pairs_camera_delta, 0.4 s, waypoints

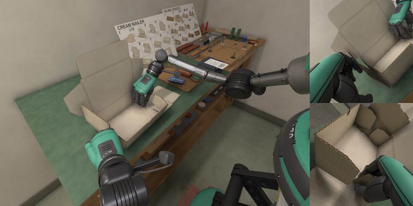R -52 2 703, -13 73 67, -64 46 -62, 0, tips 18 41 123, 20 55 125, 4 52 126, -12 52 121, -27 50 109. L -127 131 447, -24 39 89, 44 86 -26, 34, tips 15 -13 124, 15 -81 125, 6 -44 74, -10 -40 66, -21 -39 60. Base. Camera 477, -1 -76 -65

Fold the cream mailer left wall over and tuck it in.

R: position x=-1 y=+16 z=+16 rotation rx=-0.2 ry=+0.4 rz=-0.5 thumb thumb_x=-1 thumb_y=+8 thumb_z=-2 index index_x=+0 index_y=-6 index_z=-2 middle middle_x=+0 middle_y=-3 middle_z=-1 ring ring_x=+0 ring_y=+0 ring_z=+0 little little_x=+0 little_y=+0 little_z=+1 | L: position x=+16 y=-15 z=+20 rotation rx=+2.1 ry=-23.3 rz=-16.4 grip=-1 thumb thumb_x=+0 thumb_y=-1 thumb_z=+0 index index_x=+0 index_y=+0 index_z=+0 middle middle_x=+0 middle_y=+0 middle_z=+0 ring ring_x=+0 ring_y=+0 ring_z=+0 little little_x=+0 little_y=+0 little_z=+0 | base forward=+0 left=+0 turn_left=+0.0
